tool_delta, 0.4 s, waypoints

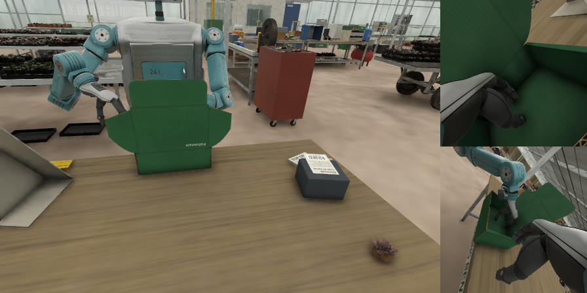R -359 322 718, 8 99 -14, 94 -12 -31, 72, tips 15 3 124, 21 90 125, 4 90 125. L -150 435 698, 0 100 -1, -10 1 99, 36, tips 15 -21 124, 21 -72 125, 4 -72 125. Base. Camera 1287, 2 49 87, 100 -3 0

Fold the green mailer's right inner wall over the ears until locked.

R477462499506509530501t500500500i500500500m500500500 L492455498500500500501t500500500i500501500m500500500 B500500500
